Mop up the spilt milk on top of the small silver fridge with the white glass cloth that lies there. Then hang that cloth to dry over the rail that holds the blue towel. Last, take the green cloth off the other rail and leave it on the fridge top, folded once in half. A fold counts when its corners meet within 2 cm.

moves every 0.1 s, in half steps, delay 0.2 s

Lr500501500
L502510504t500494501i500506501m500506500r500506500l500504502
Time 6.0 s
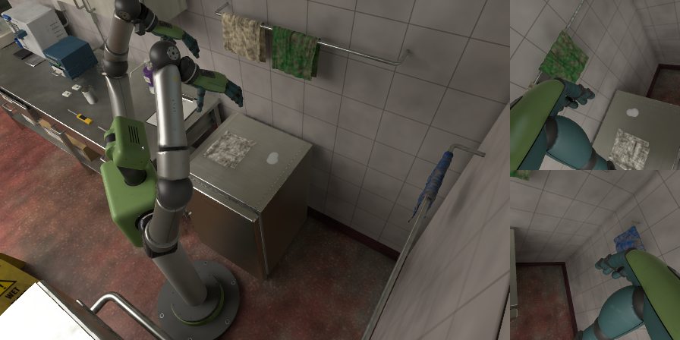C552 R459664434500600499596500529096t515488623i521606624m504606625r487607622l472604602e434675365 L422663495501600501404501471096t515512623i521394624m504394625r487393622l472396602e352680518

L504526512t500489501i500511501m500512500r500512500l500509504
L507548523500502500500t500488501i500512501m500512500r500512500
L512570532500504500500t500491500m500506500r500506500
L515584537499504498500t500489501i500504501m500502500r500505500l501504502e477546559
L517592541t500498500i500501500m500503500r500503500l501504502e472552559
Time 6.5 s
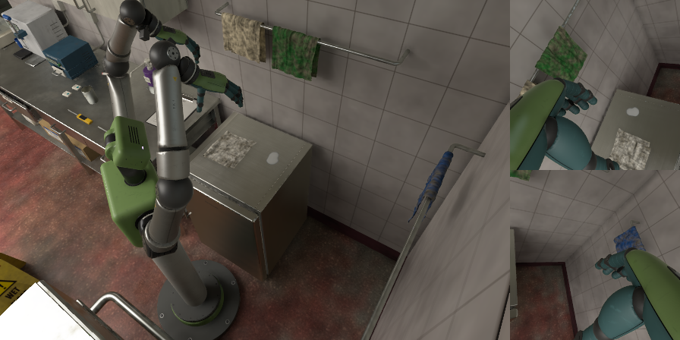C552 R459664434500600499596500529096t515488623i521606624m504606625r487607622l472604602e434675365 L423673500501600501404501472078t515499624i521407626m504406625r488406622l472404606e350685527

L515594542502504499500t500494500i500502500m500502500r500504500e481556559
L515596542502504499500t500485499i500507500m500505500l500502501e494566562
L515594542t500501500i500502500m500503500
L512594541t500495500i500504500m500504500
L511594539t500509500i500498499m500501500
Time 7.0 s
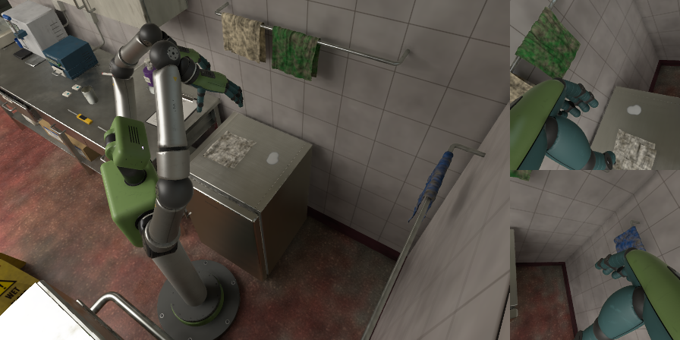C552 R459664434500600499596500529096t515488623i521606624m504606625r487607622l472604602e435675365 L427696510502600502403502475061t515487625i521412626m504410625r488410622l473408608e346698540

L512598541
L511596539m500499500e475558531
L508594538i500499500e473556525
L508596537e473558523
L508598537499498498500t500501500e474558520
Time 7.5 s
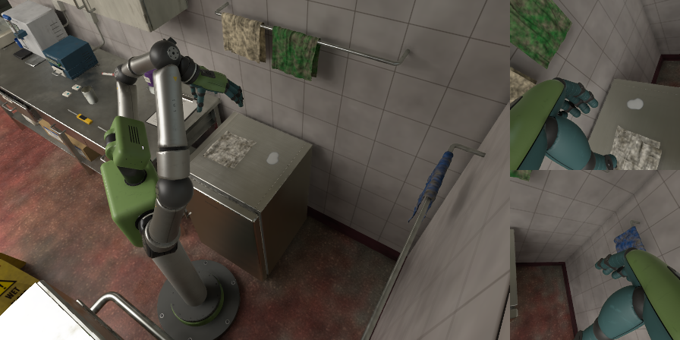C552 R459664434500600499596500529096t515488623i521606624m504606625r487607622l472604602e434675365 L431723521502600502403503475069t515495625i521411625m504411625r488410622l472408608e341715551

L506598538e475558517
L503598537500496500500e476554515
L505598536e476550510
L505600536500496500500
L502600535500494500500
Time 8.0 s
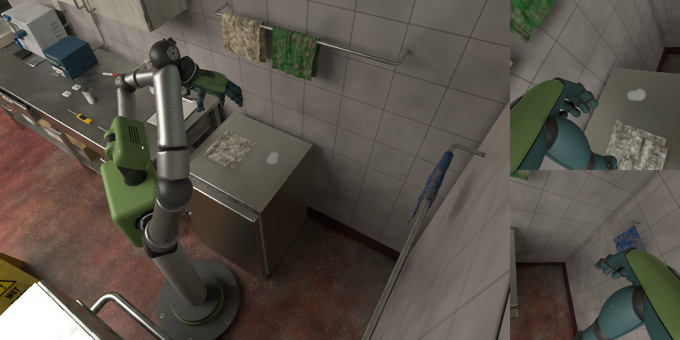C552 R459664434500600499596500529096t515488623i521606624m504606625r487607622l472604602e434675365 L433749531502600501404503473070t515496625i521411625m504411625r488410622l472408608e335730556

L499600534500492500500
L499600534501492502500
L499596532501492502500
L498600530500492500500
L496600531500492500500
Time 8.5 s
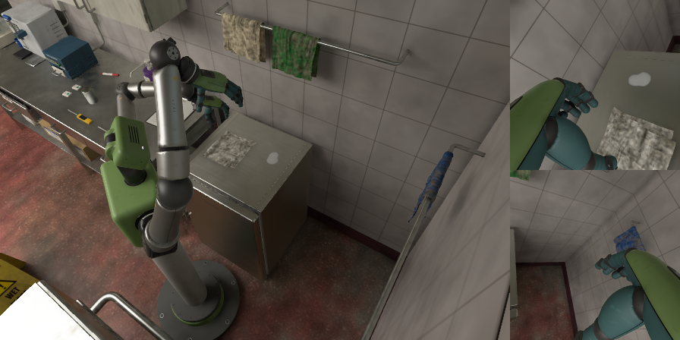C552 R459664434500600499596500529096t515488623i521606624m504606625r487607622l472604602e434675365 L433777541501600501406502467070t515496625i521411625m504411625r488410622l472408608e329743558

L496602531501490502500
L496598531500490500500
L495594530500490500500
L494590528499490503500
L496574522499492503500
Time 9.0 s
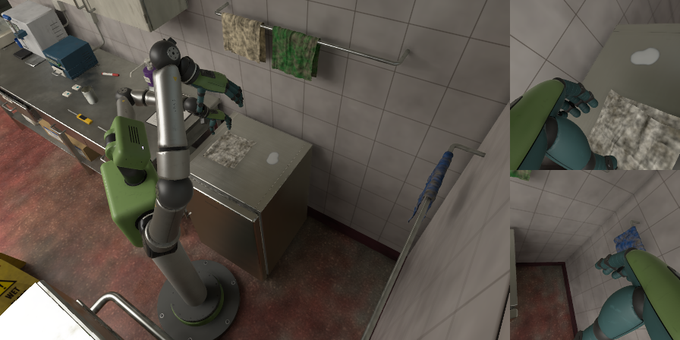C552 R459664434500600499596500529096t515488623i521606624m504606625r487607622l472604602e434675365 L432804550501600501409501459070t515496625i521411625m504411625r488410622l472408608e326750557

L498550514500494500500
L497528508
L499510503
hold
hold
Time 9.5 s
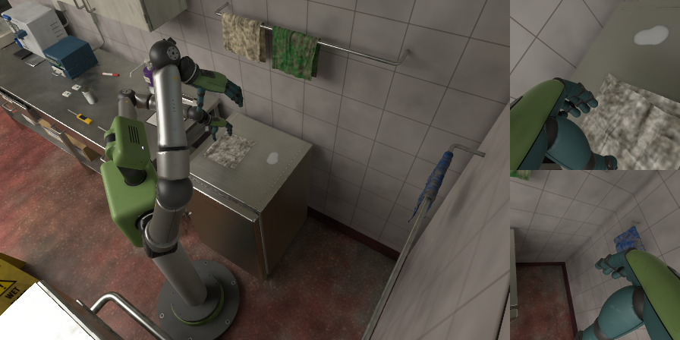C552 R459664434500600499596500529096t515488623i521606624m504606625r487607622l472604602e434675365 L432819554499600501411500454070t515496625i521411625m504411625r488410622l472408608e327752558

L502502499
L507516501
L513534503
L522554504
L530568505
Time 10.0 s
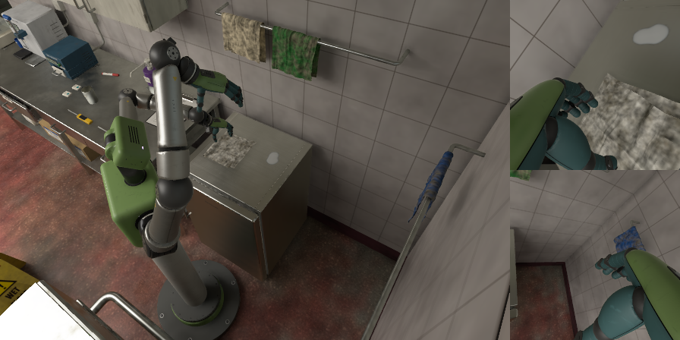C552 R459664434500600499596500529096t515488623i521606624m504606625r487607622l472604602e434675365 L433823554500600501411500454070t515496625i521411625m504411625r488410622l472408608e330752559

L531576504
L527572504
L520560503499500498500
L513546503
L505534502
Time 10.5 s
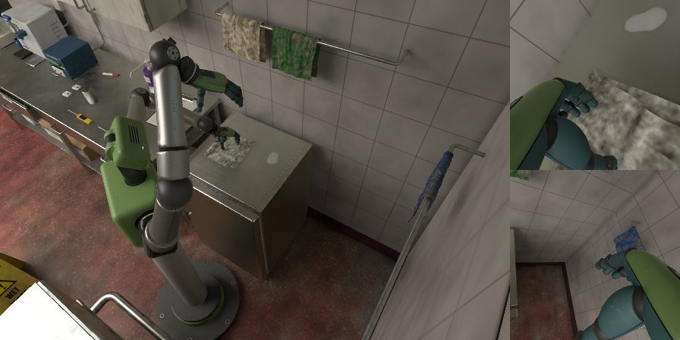C552 R459664434500600499596500529096t515488623i521606624m504606625r487607622l472604602e434675365 L440840555499600500411500454070t515496625i521411625m504411625r488410622l472408608e342754561

L500526500
L499524498
L500520500
L497516499
L496516500m500498501
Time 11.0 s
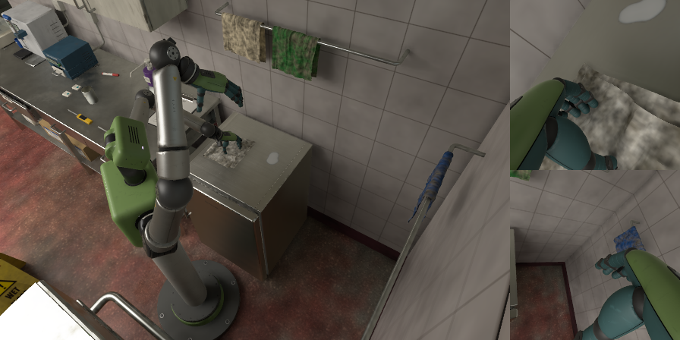C552 R459664434500600499596500529096t515488623i521606624m504606625r487607622l472604602e434675365 L442847555501600500411501454069t515496625i521411625m504412624r488410622l472408608e347757561

hold
hold
Rt500505501i500495501m500494500r500495500l500496502 L510512488t500499500i500499500m500497501
Rt500511501i500489501m500489500r500489500l500492504 L523508475
Rt500511501i500488501m500488500r500488500l500492504 L540508459i501498501m501497502
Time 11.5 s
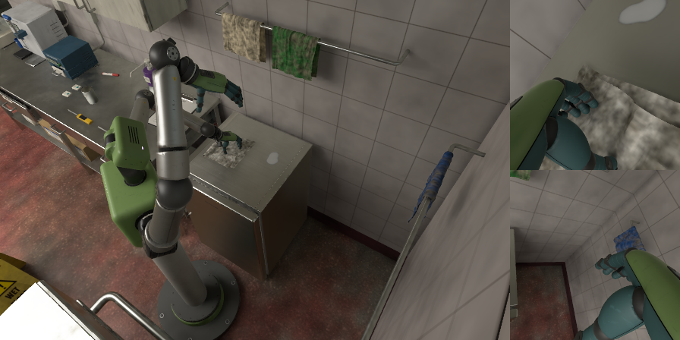C552 R459664434500600499596500529096t515488623i521605624m504606625r487607622l472604602e434675365 L442847555501600501411501454070t515497624i521412625m504412624r488410622l472408608e347758561

Rt500512500i500488500m500488500r500488500 L549508448t501499500
Rt500512500i500489500m500488500r500488500l501494503 L554508443t501499500i501499500e573506494
Rt500512500i500489500m500488500r500488500l501490503 L554508443e577504492
Rt500504500i500499500m500499500r500494500 L554510443t500496500i500499499m500501500r500504500l500504501
Rt501514499i500494499m500497499r500495500l500491501 L553510446t500491500i499502500m500503500
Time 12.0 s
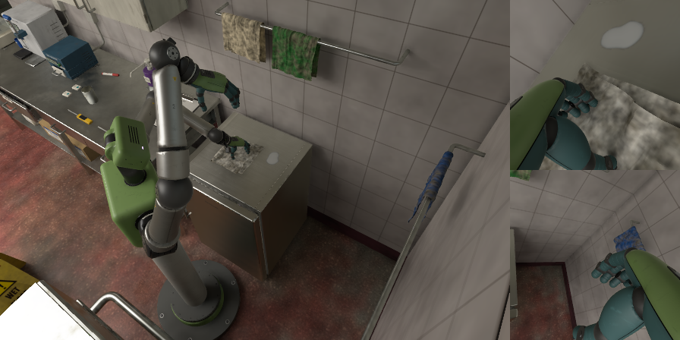C552 R459664434500600499596500529066t515506624i521586626m504587625r488588622l472594608e434675365 L455847543501600501411502454071t515495624i521410626m504410625r488410622l472408608e359759561

Rt500503500i500496500m500496500r500497500l500496500 L554508443t500493500r500504500l500504501
Rt500503500m500495500r500497500l500497500 L555508445499500503500m500503500r500503500l500503500e574508478
Rt500501500i500498500m500499500 L560508455i500502500m501502500r500504500l500503500e575504475
Rt500514498i500493499m500498499l500499500 L565508473r500504500l500503500
Rt500499500i500499500m500499500 L561508509t501499500m500501501
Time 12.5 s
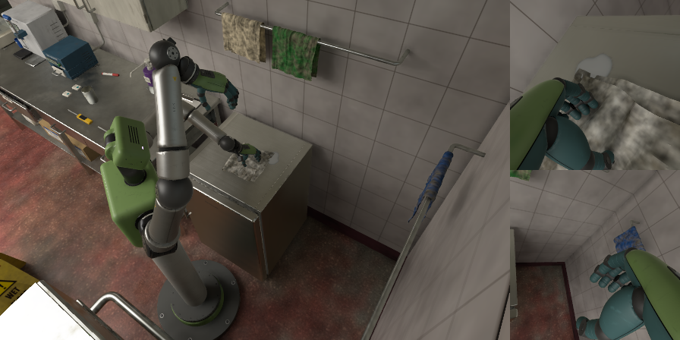C552 R459664434500600499596500529050t515515624i521580625m504581625r488580622l473583609e434675365 L470847529501600501411501454061t514489624i520412626m503414625r488415622l473414610e378761556

R501502502i500502500 L555508541m500501501r500502500l500502500
R506512504 L549508560r500502500
R513524504i500502500 L547508566i501500500m500500501r500502500l500502500e525498487
R522542504 L547508566t500498500r500502500e528498485
R528556506498500501500 L547508557i500499500l500501500e531504482
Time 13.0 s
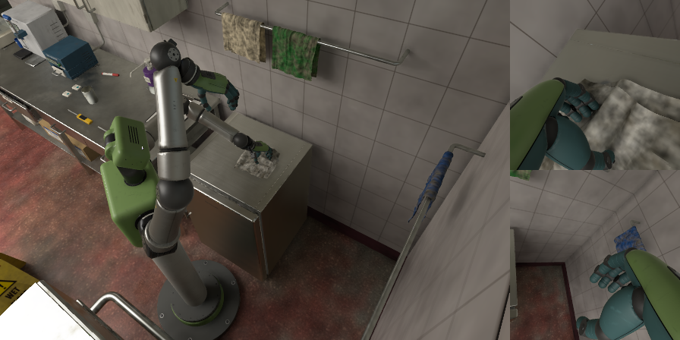C552 R460666434500600499596500529050t515515624i521579625m504580625r488580622l473582609e435675365 L485847536501600500411501454057t515489624i521415625m504419625r488419622l472418609e390762552

R533566508 L541508519i500499500m500499500r500502500l500502500e535508480
R537572510 L530508476t500498500e532508479
R536578509499500498500 L502508447i500499500e513504491
R536578509 L472508436e493500504
R534578509498498501500 L454508432e485500510
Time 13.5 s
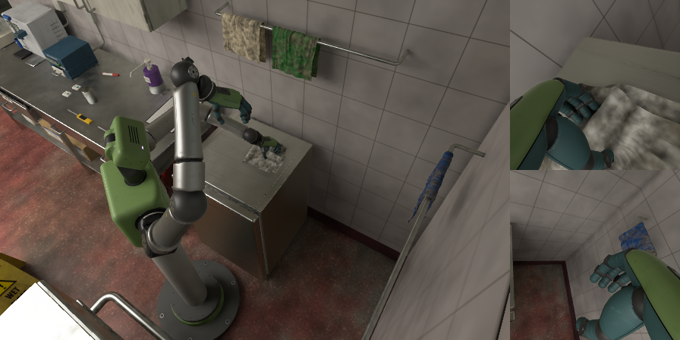C552 R468683436500600498596500529050t515514624i521580625m504580625r488580622l473582609e444680358 L496847540501600500411501454055t514487624i521415625m504419625r488422622l472420609e398762547

R534580509 L449508432e485502510
R531580509 L453508434e488504506
R528580510 L457508434e496506502
R528580510497498499500 L489508443e517506489
R526580511 L524508463
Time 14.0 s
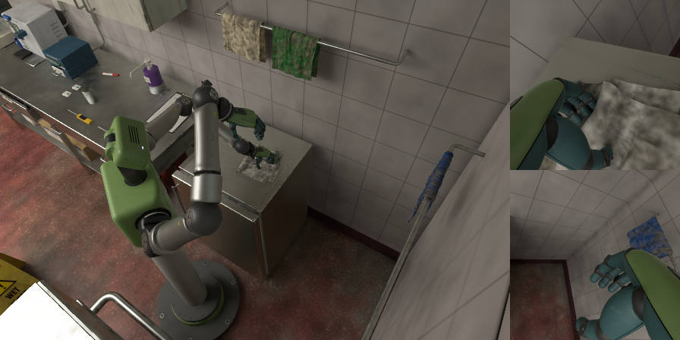C552 R478707439500600497595500530051t515514624i521580625m504580625r488580622l473582609e454690352 L484847521501600500411501454054t514485624i521414625m504418625r488422622l472420609e395762549

R526582511498498501500 L541508501i500501500
R523582510e524526494 L543508541m500500501
R520584512500498500500e522524495 L545508562m500500501r500501500l500501500
R518582513500496500500e522524500 L544508567t500498500i500498500
R518584513e523526502 L545508569
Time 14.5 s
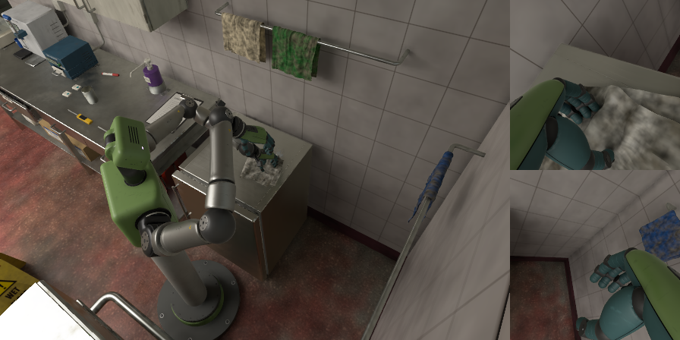C552 R484727441500600496595501532051t515514624i521580625m504580625r488580622l473582609e460695350 L492847522501600500411501454053t515488624i521418625m504421624r488422622l472420609e400763546

R516582514498498501500e523526506 L537508568i500499500r500501500
R514584513498496501500e524526508 L512508563t500498500m500498501l500501500
R514586513e522526509 L485508550
R509582513500496500500 L462508508t500498500
R507584514498496501500 L448508468
